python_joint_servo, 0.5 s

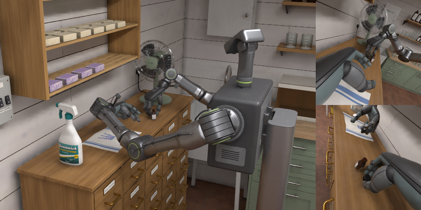R joints 30 52 98 77 -90 -27, 628 -430 18, 0 0 -100, 64 77 0, 21, tips 18 35 149, 28 74 150, 7 75 150, -12 48 79, -25 47 71. L joints 60 -9 58 69 -93 -2, 623 -198 78, -69 -45 -57, -49 87 -9, 50, tips 18 -22 148, 28 -89 149, 7 -90 149, -12 -48 79, -26 -47 71. Torso joints 915. Camera -201 1529 814, 36 -87 -33, -92 -39 2
right.servo_j([0.523, 0.907, 1.709, 1.348, -1.579, -0.472])
right.gripper.move(0.021)
right.move_thumb(0.018, 0.035, 0.149)
right.move_index(0.028, 0.074, 0.150)
right.move_middle(0.007, 0.075, 0.150)
right.move_ring(-0.012, 0.048, 0.079)
right.move_little(-0.025, 0.047, 0.071)
left.servo_j([1.048, -0.162, 1.018, 1.199, -1.619, -0.031])
left.gripper.move(0.050)
left.move_thumb(0.018, -0.022, 0.148)
left.move_index(0.028, -0.089, 0.149)
left.move_middle(0.007, -0.090, 0.149)
left.move_ring(-0.012, -0.048, 0.079)
left.move_little(-0.026, -0.047, 0.071)
torso.move(0.915)

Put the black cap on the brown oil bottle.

right.servo_j([0.523, 0.907, 1.709, 1.349, -1.579, -0.472])
right.gripper.move(0.003)
right.move_thumb(0.020, 0.056, 0.142)
right.move_index(0.027, 0.063, 0.146)
right.move_middle(0.007, 0.065, 0.145)
right.move_ring(-0.012, 0.048, 0.074)
right.move_little(-0.024, 0.048, 0.065)
